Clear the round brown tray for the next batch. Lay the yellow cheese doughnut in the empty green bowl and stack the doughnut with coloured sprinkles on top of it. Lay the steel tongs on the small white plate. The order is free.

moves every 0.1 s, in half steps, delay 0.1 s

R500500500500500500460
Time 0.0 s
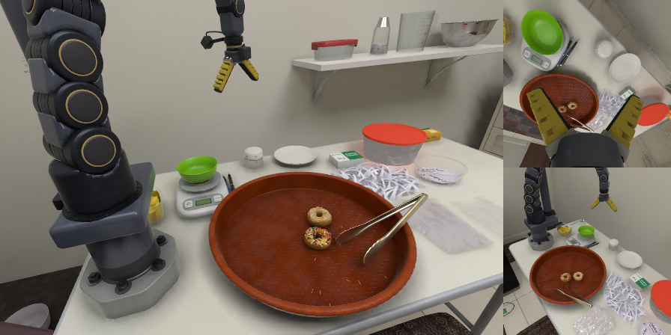C528 R489528416500600508571494570088e468449380

R518506492503506501500
R551516482507516501500
R574524474509526500500
R580526469512532501500
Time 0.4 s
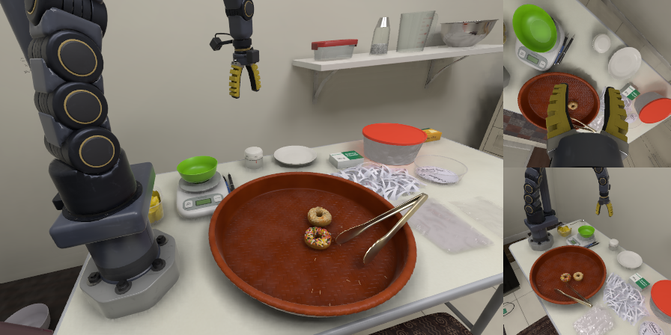C528 R496530414500599512576493564050e472450378

R576524465513534501500
R570522465513534501500
R564520466513534501500
R558520464513534501500
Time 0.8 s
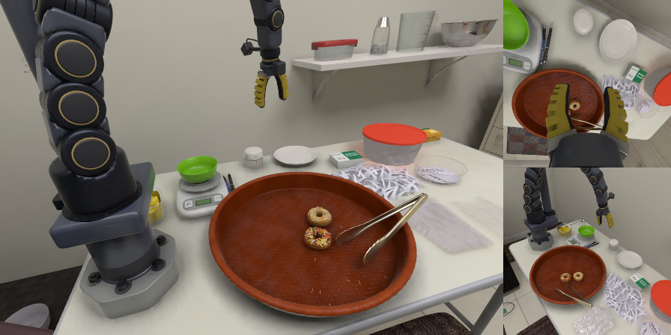C528 R513536406503598522591488539050e487454369

R555518465514534498500
R551518462514534498500
R549518463514534498500
R547518462513536501500
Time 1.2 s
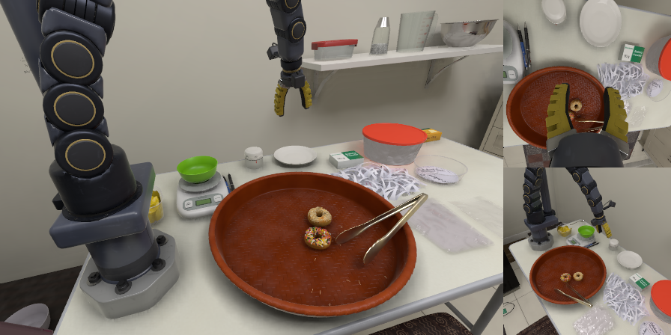C528 R525540398511595531598485513050e494458361

R545516463515536500500
R543514459514534498500
R543514459514534498500
R539516459514534498500
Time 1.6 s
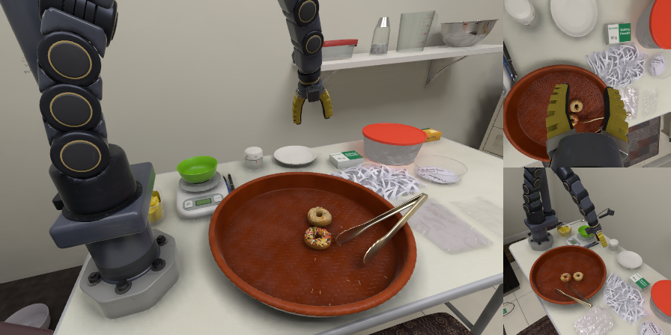C528 R534543389520591537598485486050e500461352

R538518457514534498500
R537518455514534498500
R538516453514534496500
R537516451514534496500
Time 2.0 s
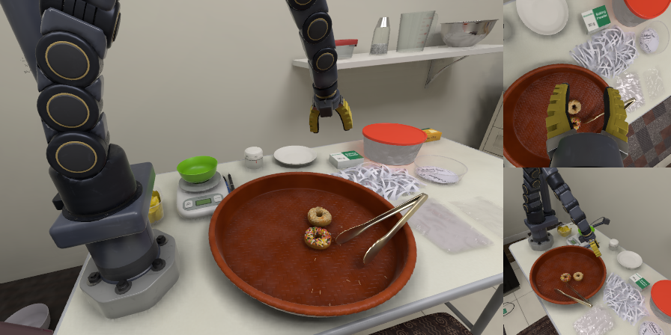C528 R541547381530587540592486463050e503464344

R537516449515534495500
R534518448515534495500
R535520445515534495500
R534520444515532495500
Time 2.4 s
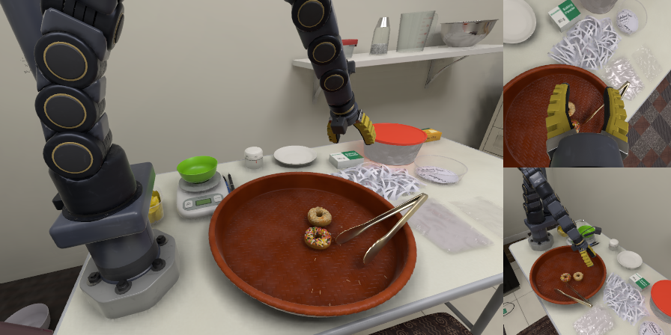C528 R549550371543581540579489439050e506470332

R535522439515532494500
R536528438515534494500
R540536437515534494500
R543548433515534494500
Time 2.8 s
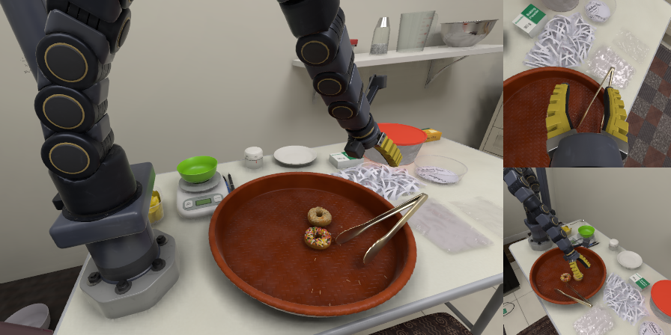C528 R557556358556574538561494421050e508480318

R540554441512528493500e502580454
R538556453510524493500e501574473
R528542468507516495500
R511518484
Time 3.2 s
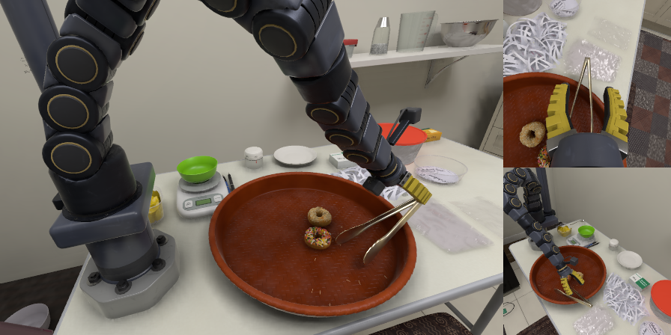C528 R566567346566568532544500410050e508496308

R501502497500502500500
hold
hold
R503502503
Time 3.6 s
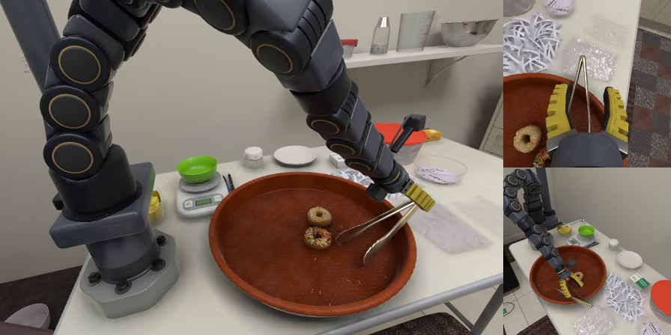C528 R567568346567568531542500409050e508499308

R509512516
R518526527
R524538525
R524544520500498500500
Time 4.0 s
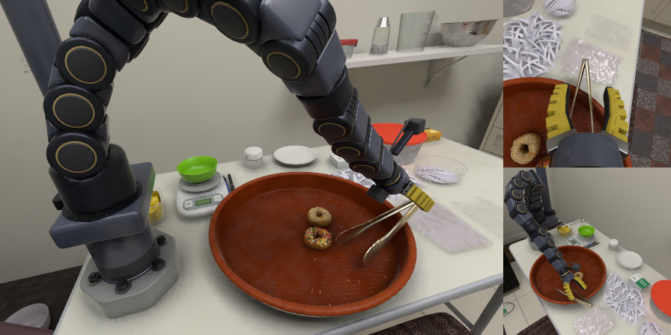C528 R570572349567568531542500409050e510501312

R523538512
R517530510500500500500
R511516506
hold
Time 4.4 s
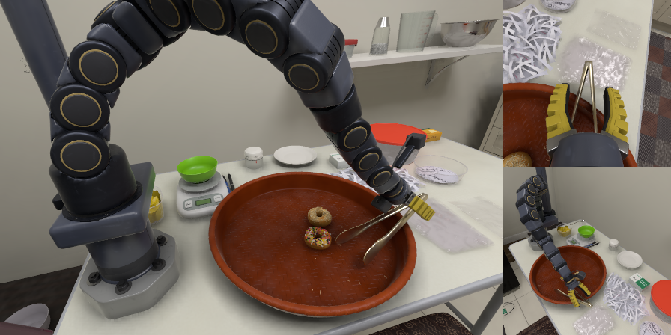C528 R574579352566568531543500410050e516506321

hold
R502500499500500500460
R500500500500500500460
R500500500500500500460
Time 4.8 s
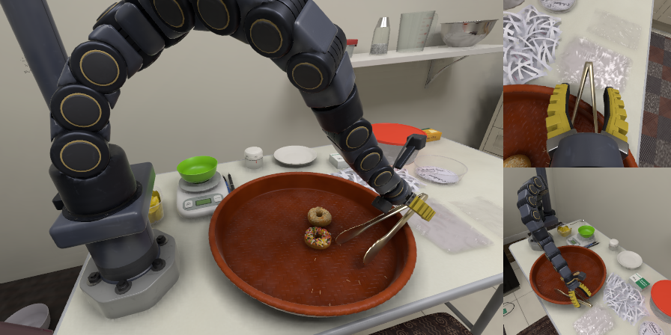C528 R574580352566568531543500410050e517506322

R500500500
hold
R500500500500500500460
R500500500500500500471
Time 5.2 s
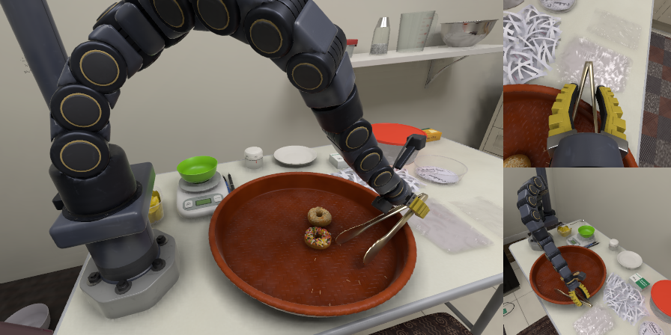C528 R574580352566568531543500410015e517506322

hold
R500496500
R501474502e504476494
R501450502e501456488
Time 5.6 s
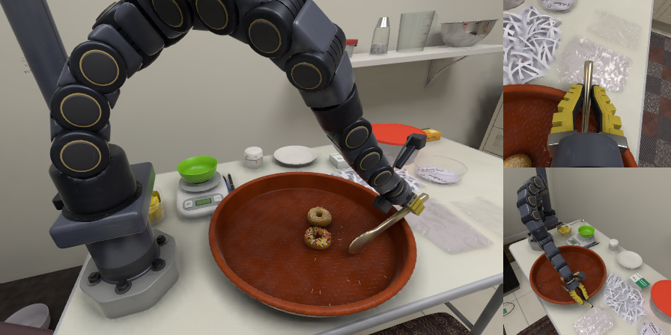C528 R574579352566568531543500410006e516506321

R501438497
R500438500
R500462500
R500486500
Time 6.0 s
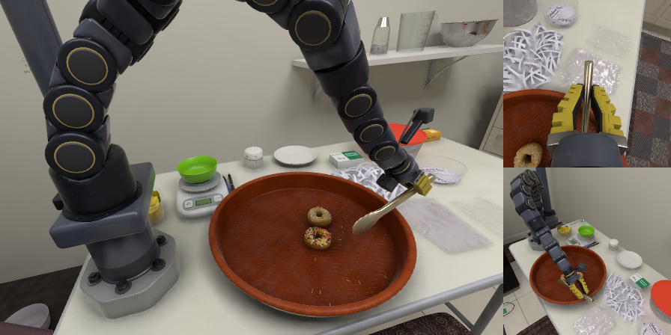C528 R574567352567568531543500410006e516495319

hold
hold
R501484523500498500500
R502472549500496500500
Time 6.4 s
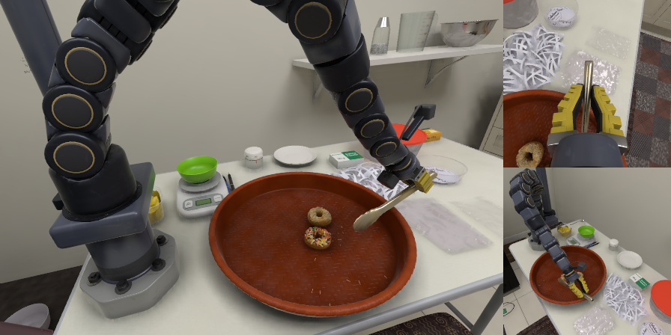C528 R574566352566568531543500410006e516494319

R498480575499492503500
R496494596500490504500
R494502605498486505500
R489504605496484506500
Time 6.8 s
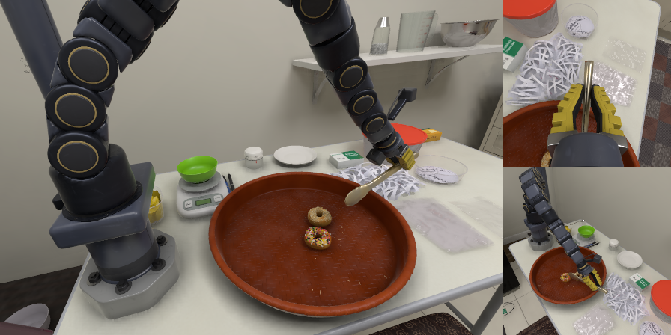C528 R574563370563570535548500413006e518489332

R485506605496484506500
R480508605496482506500
R477508602496480506500
R471508602496480506500
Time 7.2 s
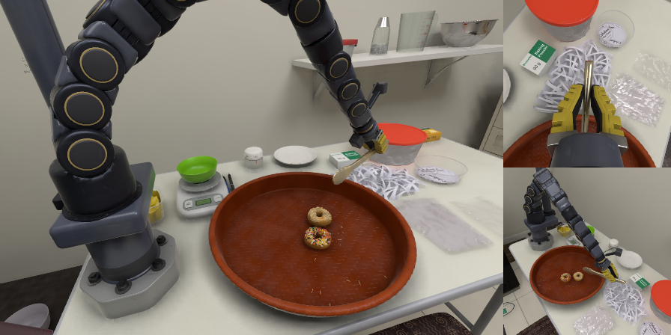C528 R570564392554573540560500420006e518490350

R468506601493478505500
R465506600493478505500
R462506597495480504500
R456506598493478505500
